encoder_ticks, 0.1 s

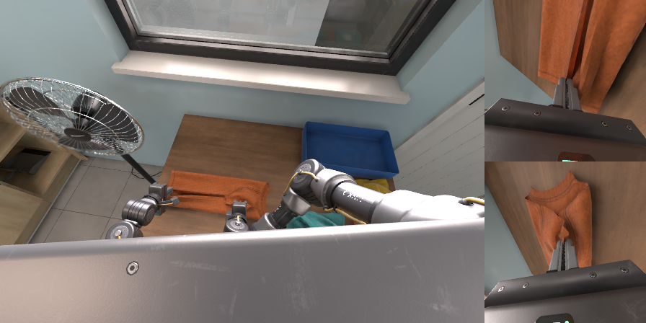R joints 42 -5 -141 89 68 -103 169, 329 -14 35, 63 -14 -77, -76 10 -64, 3. L joints -17 3 12 103 -27 -44 -84, 417 283 25, 63 -13 -77, -75 16 -64, 2. Torso joints 882. Base. Camera 115 -4 799, 48 -3 -88, -6 -100 0
2528,1991,444,3060,2820,878,3967,3,1853,2078,2186,3218,1737,1542,1092,2,882,0,0,2048

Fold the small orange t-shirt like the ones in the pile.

2531,1991,437,3059,2818,883,3968,1,1852,2079,2187,3218,1736,1543,1092,5,882,0,0,2048
